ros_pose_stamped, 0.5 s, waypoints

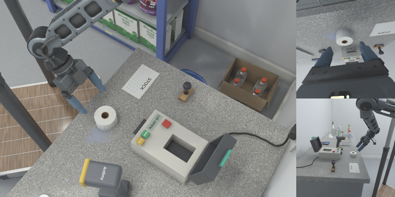R 406 -413 99, 41 -40 -82, 67 74 -2, 84. Camera 502 -913 948, 8 48 -87, 98 -18 -1
pose: {position: {x: 0.4058, y: -0.4125, z: 0.0992}, orientation: {x: 0.342, y: 0.891, z: -0.118, w: 0.274}}
gripper: {position: 0.0841}

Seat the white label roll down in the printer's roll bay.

pose: {position: {x: 0.3971, y: -0.4057, z: 0.0892}, orientation: {x: 0.356, y: 0.886, z: -0.113, w: 0.276}}
